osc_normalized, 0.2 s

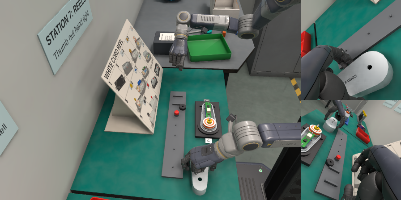R 452 -214 123, 3 34 -94, 10 93 34, 14, tips 17 26 106, 17 68 108, 6 43 74, -10 40 66, -22 39 60. L 377 225 30, 0 0 -100, -100 4 0, 69, tips 15 -5 125, 23 -89 126, 6 -89 125, -10 -40 66, -21 -39 59. Base. Camera 459 691 794, 12 -72 -69, -99 -11 -6

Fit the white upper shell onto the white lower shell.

[0.000, 0.000, 0.000, 0.000, 0.000, 0.000, 0.70, 0.000, 0.000, 0.000, 0.000, 0.000, 0.000, 0.000, 0.000, 0.000, 0.000, 0.000, 0.000, 0.000, 0.000, 0.000, 0.000, 0.000, 0.000, 0.000, 0.000, 0.000, -0.29, -0.001, -0.027, 0.000, 0.000, 0.016, 0.000, 0.000, 0.032, 0.000, 0.000, 0.000, 0.000, 0.000, 0.000, 0.000, 0.000, 0.000, 0.000]
